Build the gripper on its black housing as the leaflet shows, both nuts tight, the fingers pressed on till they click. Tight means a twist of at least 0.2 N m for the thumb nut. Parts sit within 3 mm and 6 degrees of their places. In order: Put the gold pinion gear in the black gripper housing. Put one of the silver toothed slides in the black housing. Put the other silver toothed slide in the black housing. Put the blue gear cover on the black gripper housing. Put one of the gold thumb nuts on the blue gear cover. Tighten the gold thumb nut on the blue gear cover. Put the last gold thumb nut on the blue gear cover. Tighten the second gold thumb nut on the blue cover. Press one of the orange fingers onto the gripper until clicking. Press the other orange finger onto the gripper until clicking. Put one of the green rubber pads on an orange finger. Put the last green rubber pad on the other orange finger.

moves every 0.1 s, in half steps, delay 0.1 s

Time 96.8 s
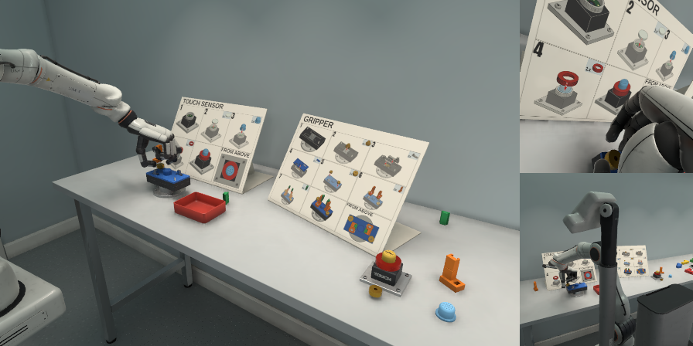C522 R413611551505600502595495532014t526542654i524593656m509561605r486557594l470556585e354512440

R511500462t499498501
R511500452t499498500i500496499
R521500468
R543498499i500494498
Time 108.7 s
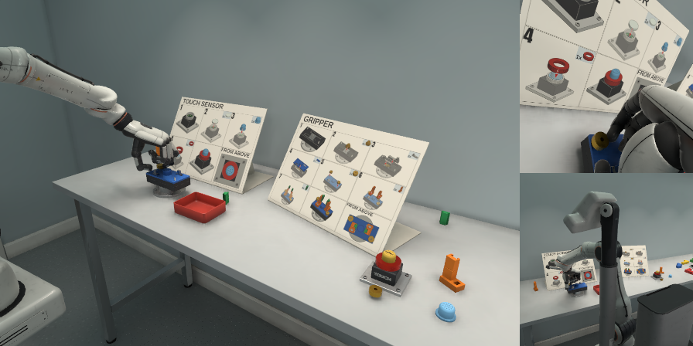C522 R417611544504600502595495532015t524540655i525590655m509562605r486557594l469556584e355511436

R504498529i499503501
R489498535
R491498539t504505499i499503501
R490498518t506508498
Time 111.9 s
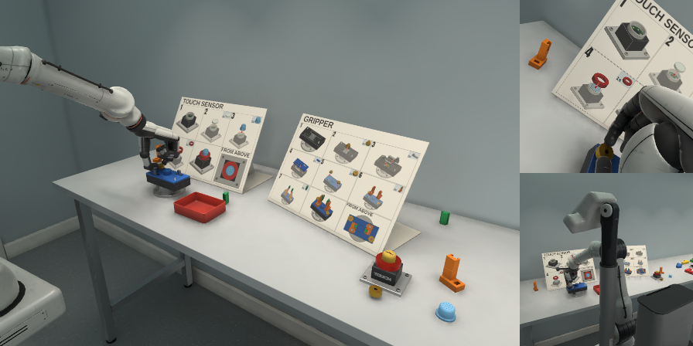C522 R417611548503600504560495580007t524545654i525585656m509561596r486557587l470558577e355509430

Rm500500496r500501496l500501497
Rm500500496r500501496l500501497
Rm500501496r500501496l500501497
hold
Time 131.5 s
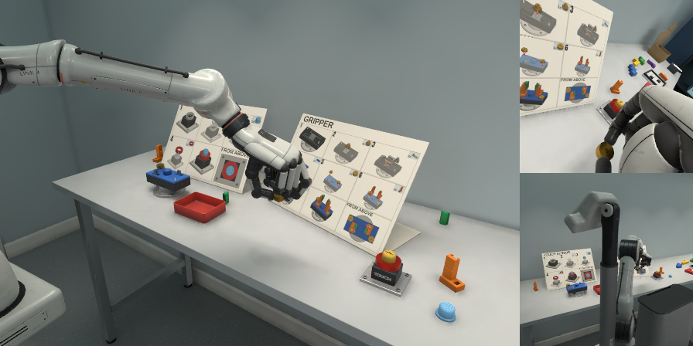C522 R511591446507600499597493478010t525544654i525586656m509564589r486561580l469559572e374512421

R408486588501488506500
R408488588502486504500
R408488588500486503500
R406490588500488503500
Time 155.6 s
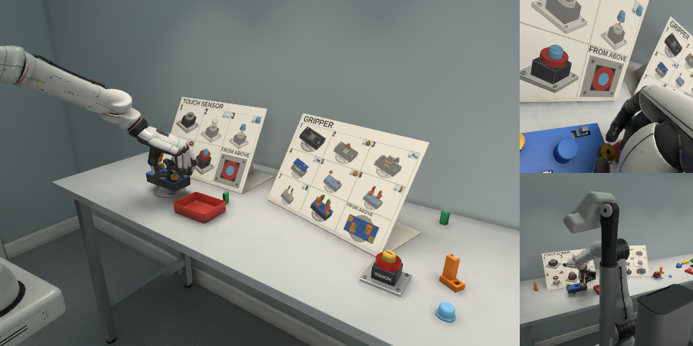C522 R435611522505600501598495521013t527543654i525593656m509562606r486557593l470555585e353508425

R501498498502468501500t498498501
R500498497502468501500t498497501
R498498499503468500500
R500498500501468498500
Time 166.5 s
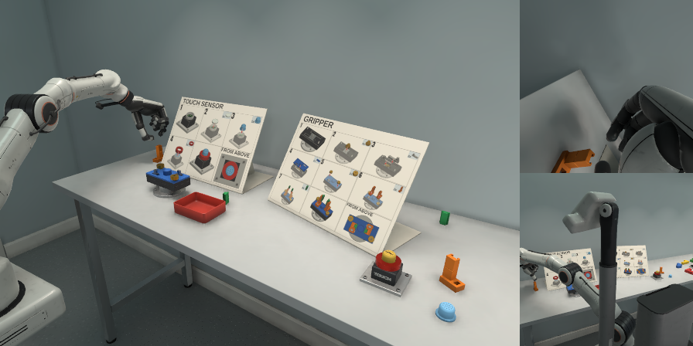C522 R397605615537592487544495590018t524539655i524594656m509561605r486557594l469555584e353549488

R509536495500506500500
R505530497500504500500
R503522497
R501516498
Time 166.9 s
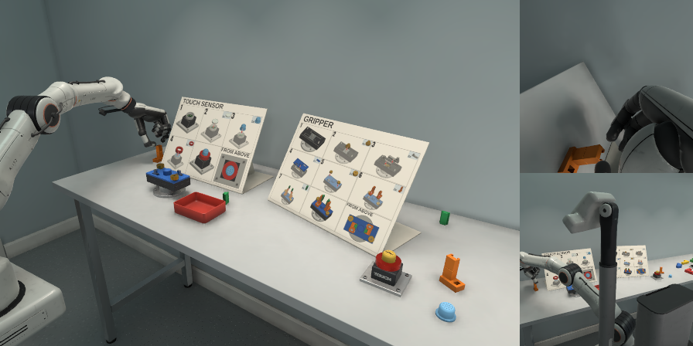C522 R398612615536592485547495588018t524539655i524594656m509561605r486557594l469555584e354550489

R500508497
hold
hold
hold
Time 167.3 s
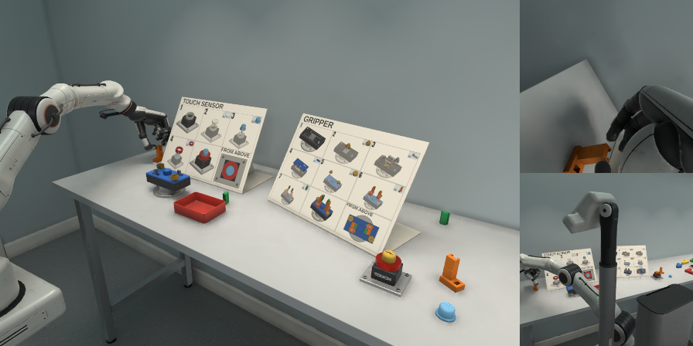C522 R398614615537592485547495588018t524539655i524594656m509561605r486557594l469555584e354550489

Rt501503500i500497500
Rt501505500i500496501
Ri500495500
Ri501495500
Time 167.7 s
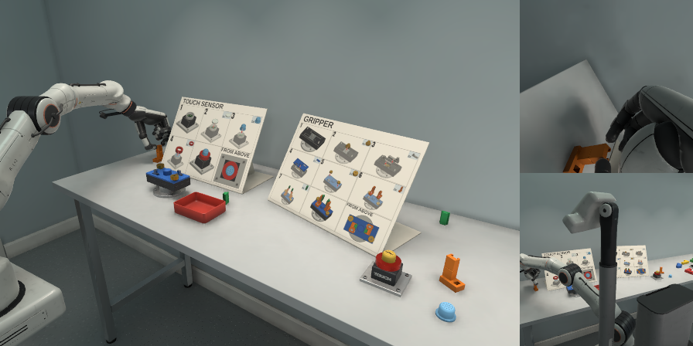C522 R398614615537592485547495588012t525543655i524591657m509561605r486557594l469555584e354550489

Rt500502500i501494500
Rt500502500i501495500
Rt500502500i501495500
Rt500498500i500494500
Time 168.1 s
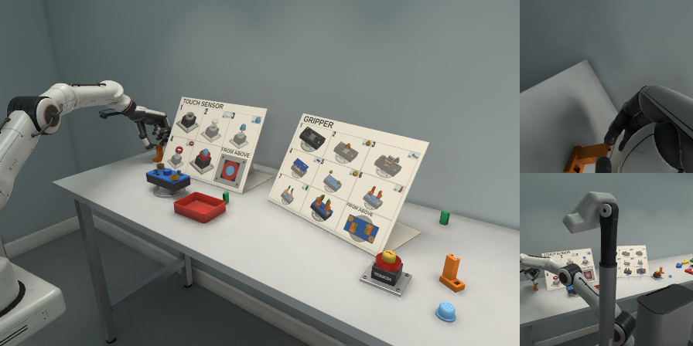C522 R398614615537592485547495588008t525545655i526586657m509561605r486557594l469555584e354550489

Rt500502498i500496498r500500499
Rt501509496i501493495m500500496r500501496l501501497
Rt501515494i502489493m500500495r500500496l501501496
Rt501515494i502488494m500500495r500500496
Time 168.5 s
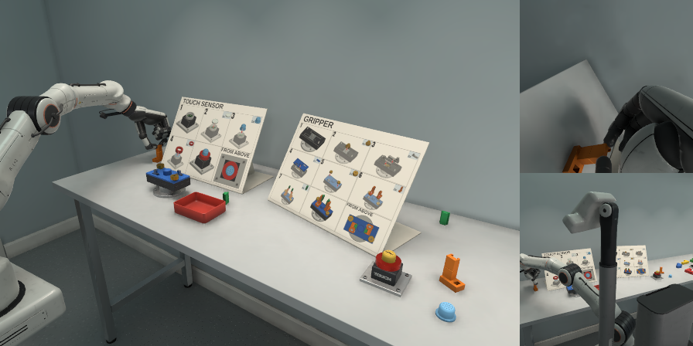C522 R398614615537592485547495588006t525546654i526583656m509562601r486557590l470556581e354550489

Rt501515494i502486493m500500495r500500496l501501496
Rm500500496r500500496
R501496498i503486493m500500496r500501496l501501497
R501488498m500500496r500501496l500501497
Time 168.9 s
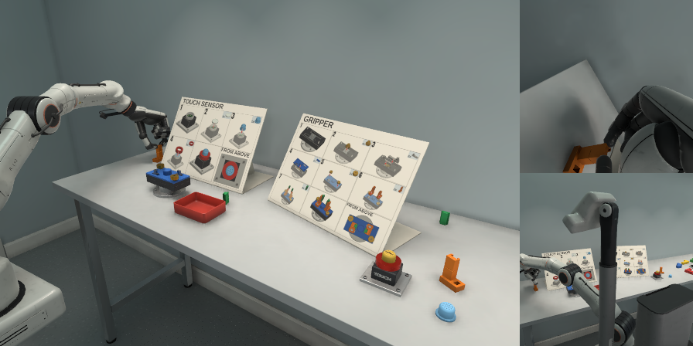C522 R398614615537592486547495588006t525546654i525583656m509562596r486557586l470557577e354550489

R500478497m500500496r500501496l500501497
R500460497m500500496r500501496l500501497
R500454497m500501497l500501497
R501468496m500502498r499502498
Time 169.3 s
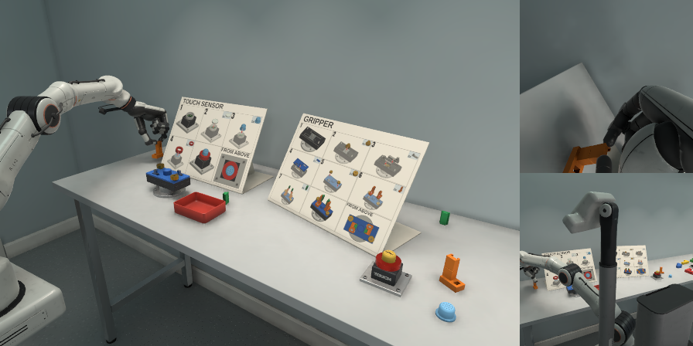C522 R398607615537592486547495588006t524546654i526583657m509562591r486558581l469559573e354550489

hold
hold
Rm500501499r500502499
R498494496
R489480488500502500500
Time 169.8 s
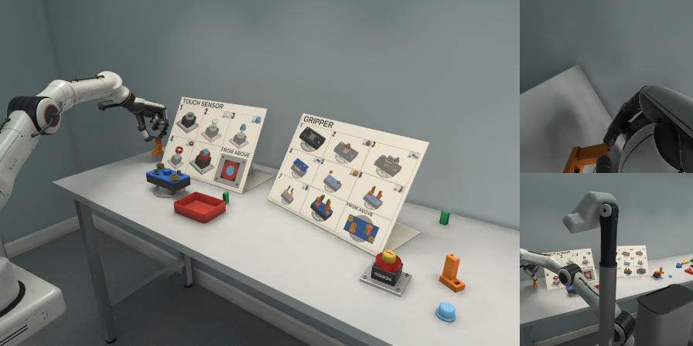C522 R398606615537592485547495588007t524546654i526583657m509564589r486561580l469559572e354550489

R475462477503504500500
R454444462503506500500
R436436446500508500500
R425444437500510500500
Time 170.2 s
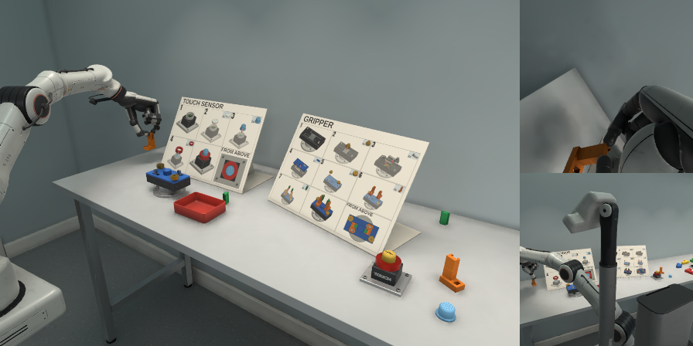C522 R389596607536592486551494586007t524546654i526583657m509564589r486561579l469559572e349540482

R422454432500510500500
R418470429497510500500
R420480430497510500500
R431490442497508500500
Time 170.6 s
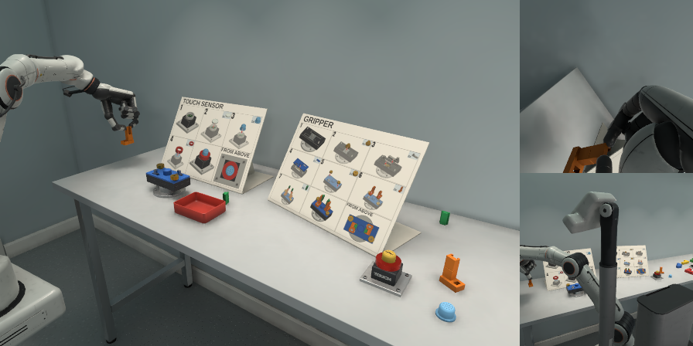C522 R371589593535592485556492582007t524546654i526583657m509564589r486561579l469559572e342527469

R452496457497506500500
R475500477
R492500491
hold
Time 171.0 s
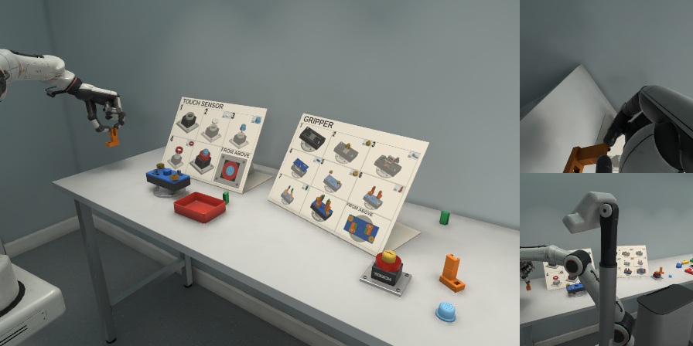C522 R364588588535592483558492581007t524546654i526583657m509564589r486561579l469559572e340525466

hold
B500499500
B501494500
B502484500
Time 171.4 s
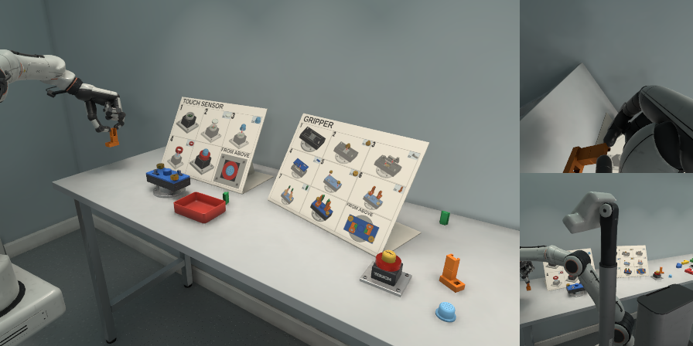C522 R365588587535592483559493581007t524546654i526583657m509564589r486561579l469559572e340525466

B503472500
B504462500
B505453500
Rt503515494 B506447499
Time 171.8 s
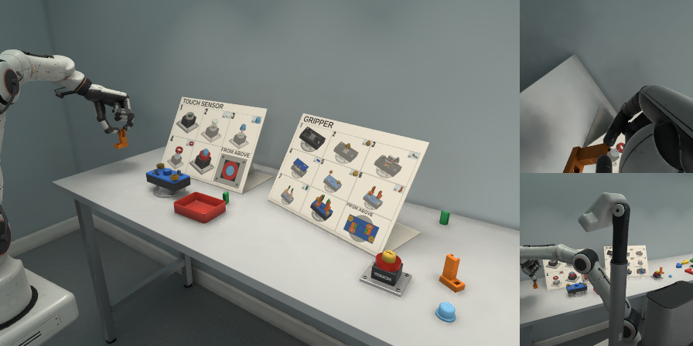C522 R380588581535592482559493581007t524546654i526583657m509564589r486561579l469559572e355525459

B506441499
B507436499
B507435500
B507435500
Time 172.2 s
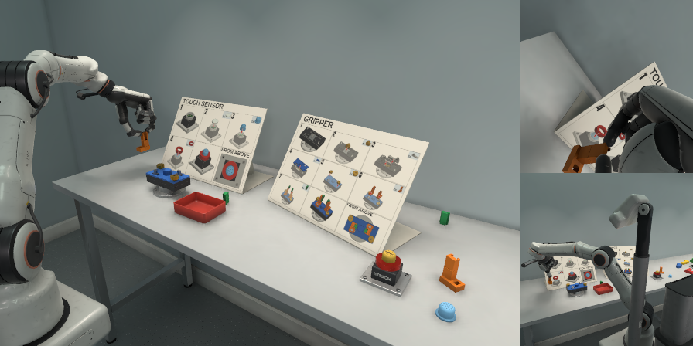C522 R405588570535592482559493581007t525546654i526583657m509564589r486561579l469559572e380525448

B507437499
B506440499
B506446500
B505453500
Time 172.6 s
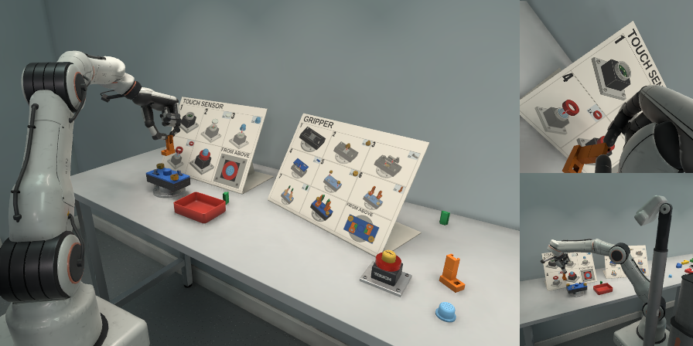C522 R429588559535592482559493581007t526546654i526583657m509564589r486561579l469559572e404525438

B504463499
B503473499
B502483500
hold
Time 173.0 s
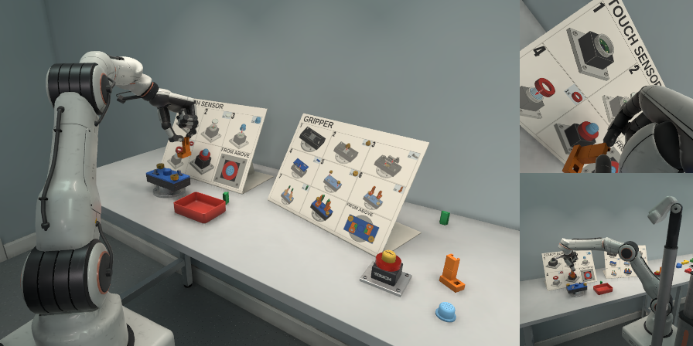C522 R442588554535592483559493580007t526546654i526583657m509564589r486561579l469559572e416525433

hold
hold
hold
hold
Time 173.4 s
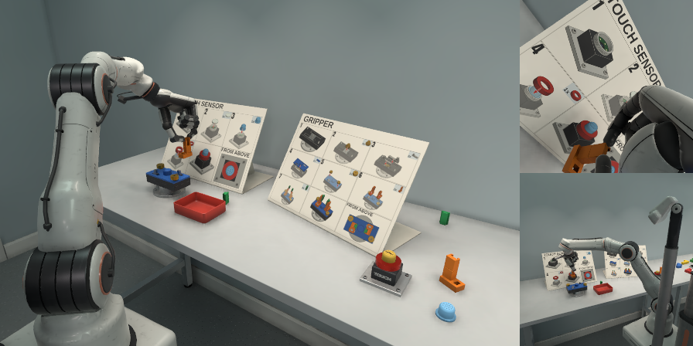C522 R441588554535592482559493580007t526546654i526583657m509564589r486561579l469559572e416525433

R487494484
R468494470500502500500
R449494455501504498500
R441500448501504498500
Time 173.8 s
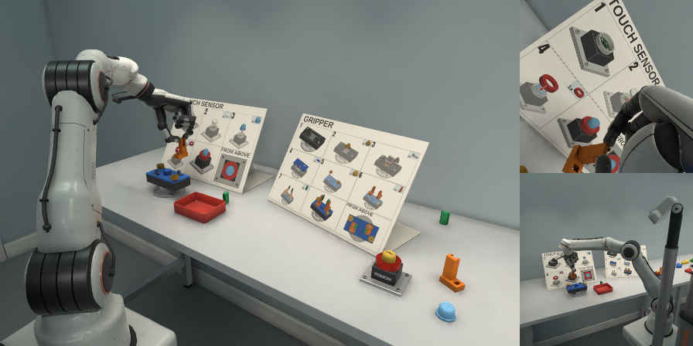C522 R435588549535592483560492580007t526546654i526584657m509564589r486561579l469559572e414522429

R445504451500504500500
R454508459500504500500
R466510469500504500500
R477506478
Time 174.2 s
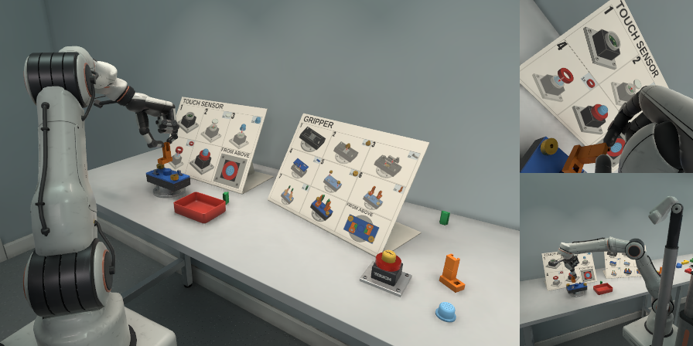C522 R424590541535592483562490578007t526546654i526583657m509564589r486561579l469559572e411519423

R491502489
R497498495499502502500
hold
R501498498
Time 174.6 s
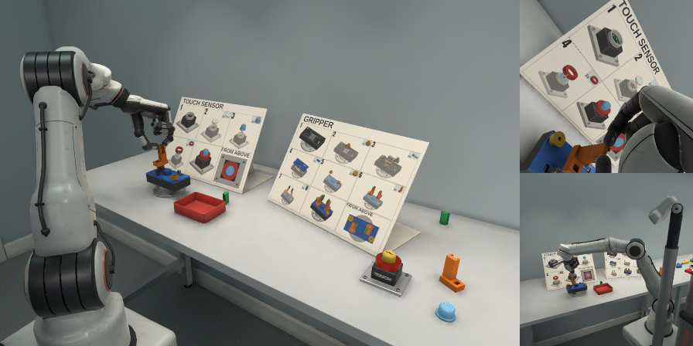C522 R423590539535592482563491577007t526546654i526583657m509564589r486561579l469559572e411519422

hold
R498498499499498502500
R493500499497498500500
R492500501497498500500
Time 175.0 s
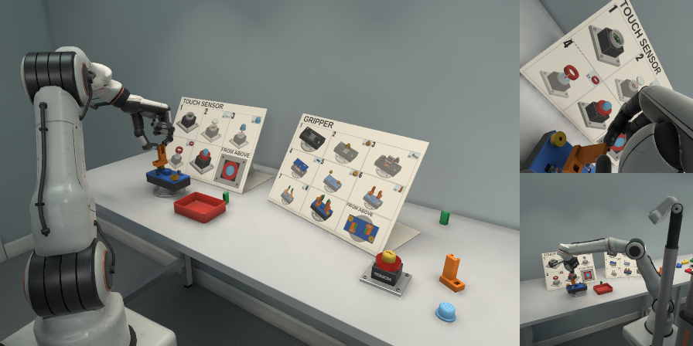C522 R422590540534592481562492578007t526546654i526583657m509564589r486561579l469559572e411519423

R492502501497498500500
R496502499499498502500
R496504499499498502500
R498504499499498502500
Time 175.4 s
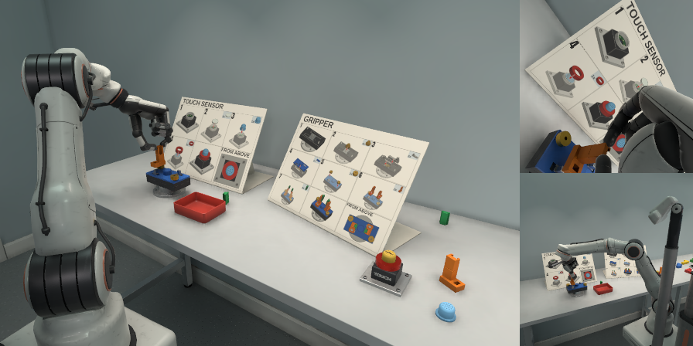C522 R421591540534592480561494579007t526546654i526583657m509564589r486561579l469559572e410520424

R498506499
R500506497499500502500
R500506497
R501506498
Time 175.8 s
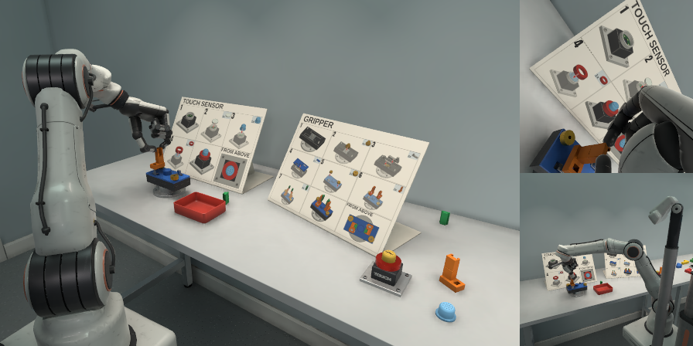C522 R420593540534592479561495579007t526546654i526583657m509564589r486561579l469559572e410520425

R501506498
R503506497
R501508496
R500508497
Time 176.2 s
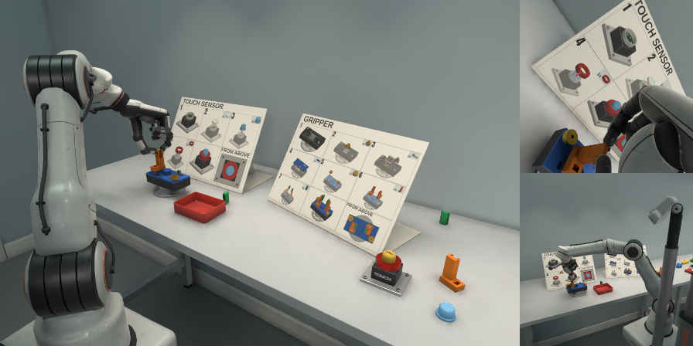C522 R420595540534592479561496579007t526546654i526583657m509564589r486561579l469559572e410521425

R500506497
R501506498
R501506498
hold
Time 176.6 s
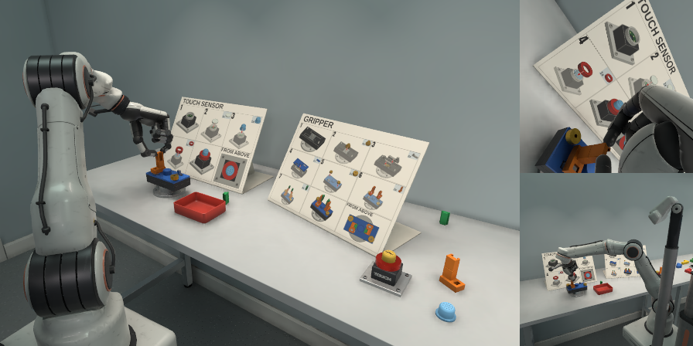C522 R420597540534592480561495579007t525546654i526584657m509564589r486561579l469559572e410521425

hold
R501506496t502520491i503481489
R499512494500502500500t502521490i503480488
R497518495i504479488
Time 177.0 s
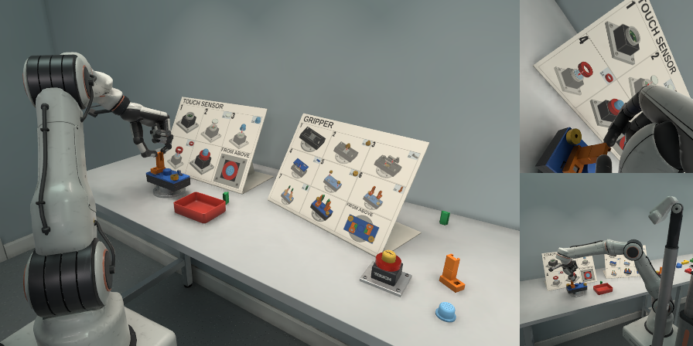C522 R420597540533592480561495579007t524547654i525584657m509564589r486561579l469559572e410521425

R497524495
R496528492
R498530490
R498530490
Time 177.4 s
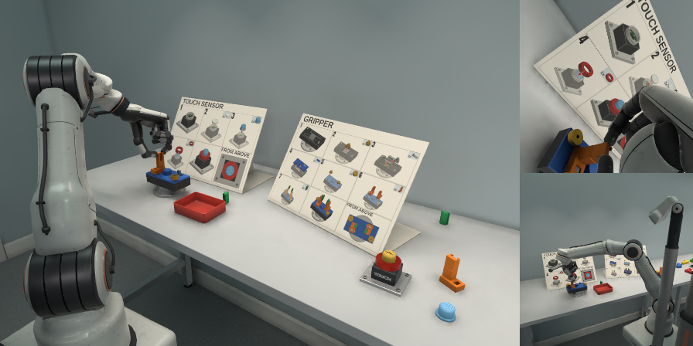C522 R420598540533592481562494579006t523548653i526585656m509564589r486561579l469559572e410521426

hold
hold
R501516493
R502504494
R503496497
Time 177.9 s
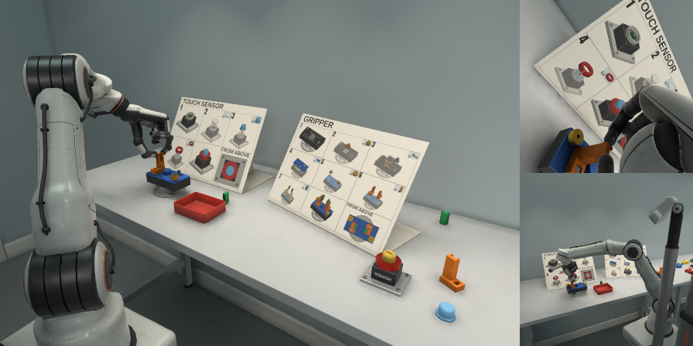C522 R420598540533592480562495579006t523547653i526585656m509564589r486561579l469559572e410521426

R503490497
R503490497
R503492497
Rt502522489
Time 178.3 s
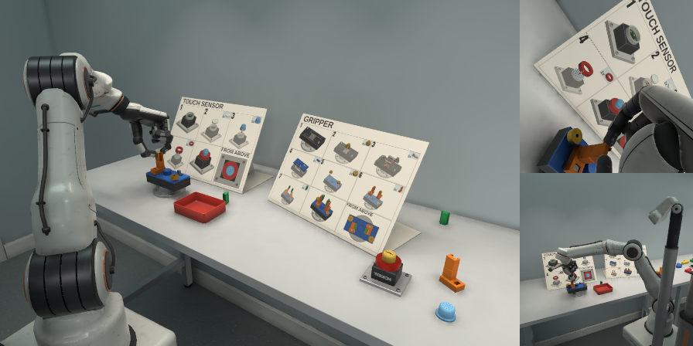C522 R420597540533592479562496579006t525546654i526584657m509564589r486561579l469559572e410521425

hold
R500498497
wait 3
Rt501519491i503482490
Rt500508497i501492497
Rt500499500i501500500
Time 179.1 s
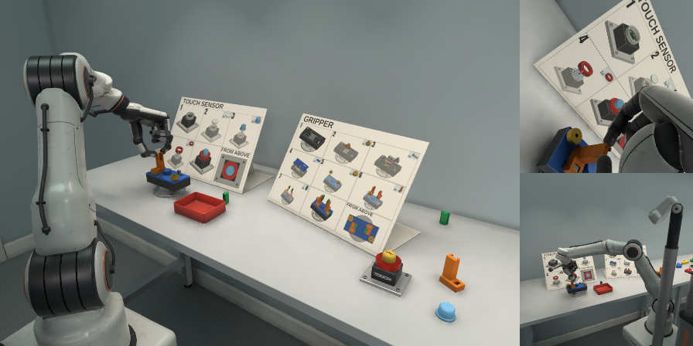C522 R420597540533592479562495579006t525547654i526584657m509564589r486561579l469559572e410521425

Ri500501500
R503498497t501498500i500502500
Rt500498500i499502500
Rt500496500i500505500m500500501r500500501l500500501
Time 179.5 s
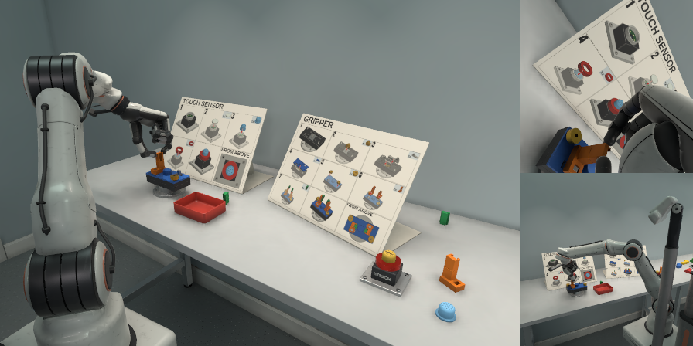C522 R420597540533592479562495579010t525544655i526586657m509564589r486561579l469559572e410521425

R500498497t499493500i499509499m500499507r500500504l499499502
Rt500495500i499507499m500499508r500499506l500497508
Rt500498500m500500508r500498505l500498505
Rm500499508r500495506l502498508
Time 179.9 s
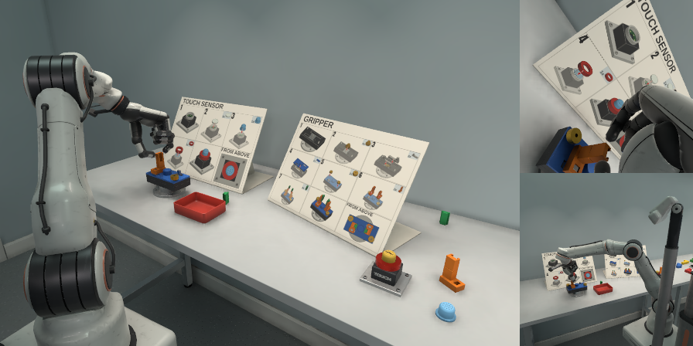C522 R420597540533592479562495579020t524538655i525594656m509563597r486560585l468556578e410521425

Rm500499507r500496506l502499506
Rm500499505l501499504
R501490498r500500503l500500502
R503480500r500501502
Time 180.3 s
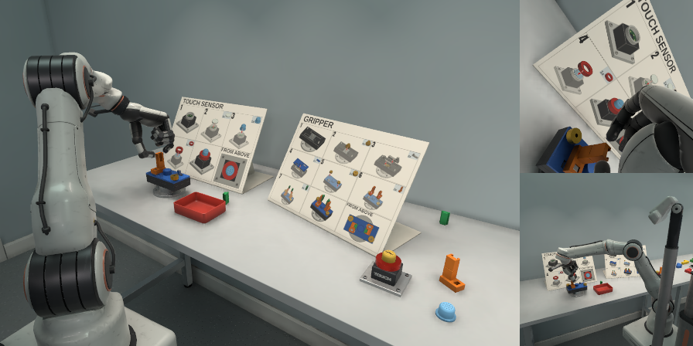C522 R420597540533592479562495579019t524538655i524595656m509562604r486556592l470555584e410521425

R501468498m500500501r500501502
R503462497
R518470481500506500500
R542484462500514500500
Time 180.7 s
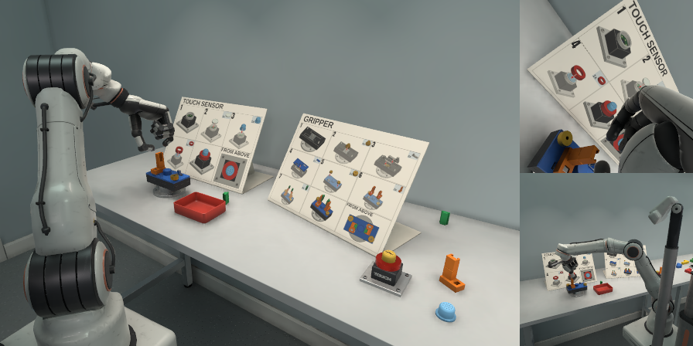C522 R422590539533592479563495578019t524538655i524595656m509562605r486557593l469555585e411520424

R571492440502522501500
R591492425503528503500
R602494418503532503500
R602494418503532503500
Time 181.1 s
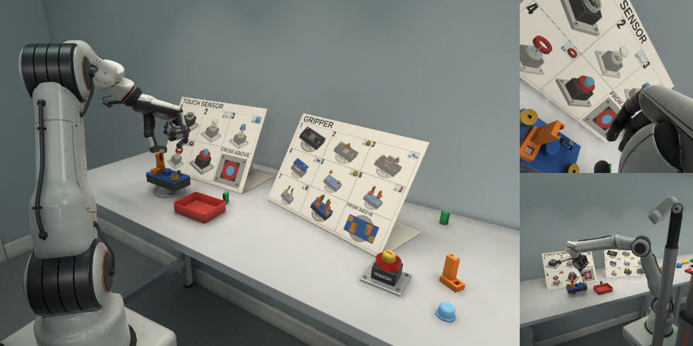C522 R440589524527593475577495564019t524538655i524595656m509562605r486557593l470555585e417514413

R602496418502532501500
R605496418502534501500
R605496418503534503500
R606496417504532501500
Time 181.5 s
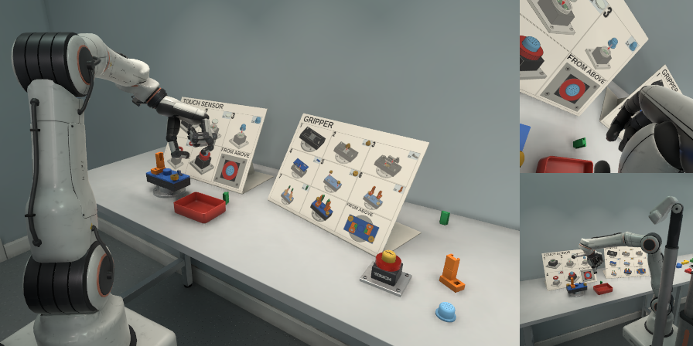C522 R462588506517595473590496543019t524538655i524595656m509562605r486557593l470555585e423510402

R603496417504532501500
R602494416504532501500
R602492416506532499500
R604492413504532498500
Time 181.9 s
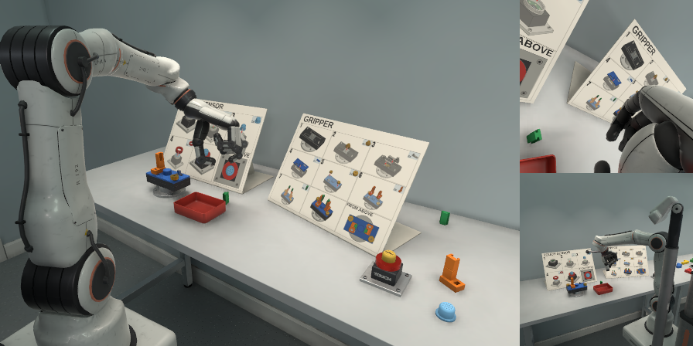C522 R483588488509596475598496520019t524538655i524595656m509562605r486557593l470555585e425508392

R602492413504532498500
R601492410507532498500
R600490409507532498500
R600488412505532497500
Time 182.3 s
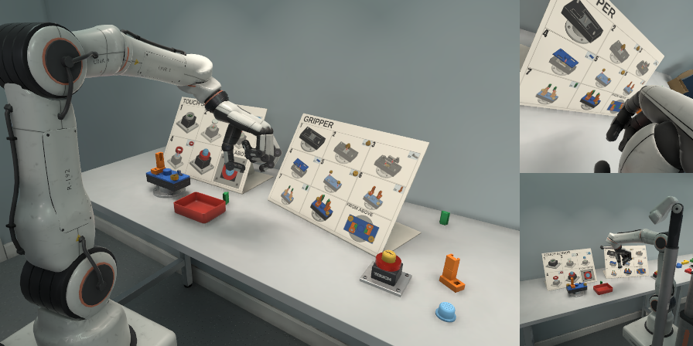C522 R504586468502598479600497496019t524538655i524595656m509562605r486557593l470555585e426508386

R599488413505532494500
R597490412505532494500
R600492412507532495500
R602492413507532495500
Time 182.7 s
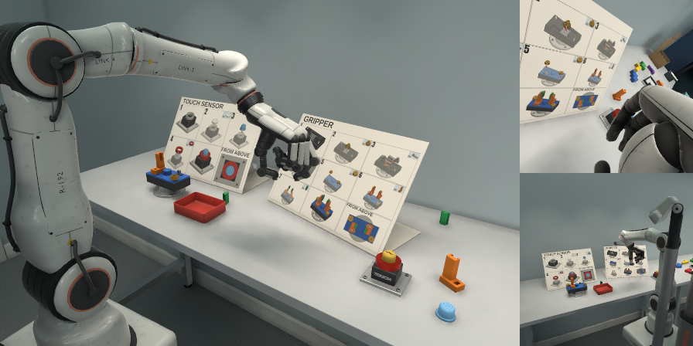C522 R525584450499599485596497472019t524538655i524595656m509562605r486557593l470555585e427508385

R600494414505532494500
R601496417504532493500
R604502420504532493500
R608506421504534493500
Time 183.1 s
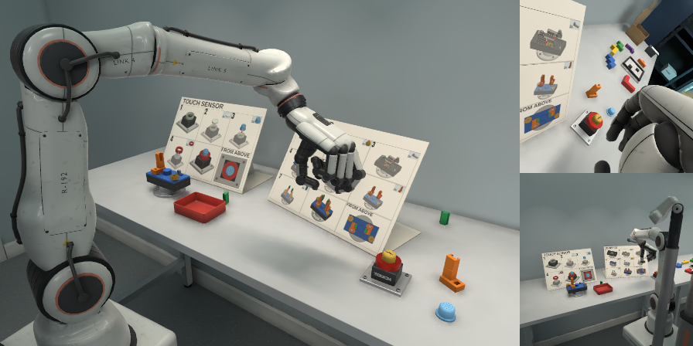C522 R547584431498600490586497449019t524538655i524595656m509562605r486557593l470555585e434508388

R608512426504534493500
R610518433504534493500
R614526442501536493500
R614534452501536493500
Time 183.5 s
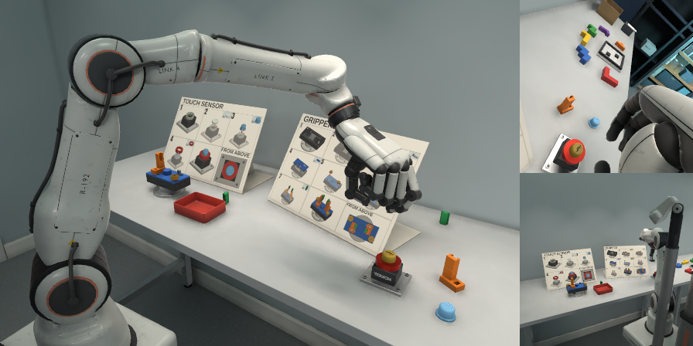C522 R571588417499600494570497428019t524538655i524595656m509562605r486557593l470555585e452514395

R612544463501534493500
R610550472501532493500
R599552484499528494500
R585550492499524494500
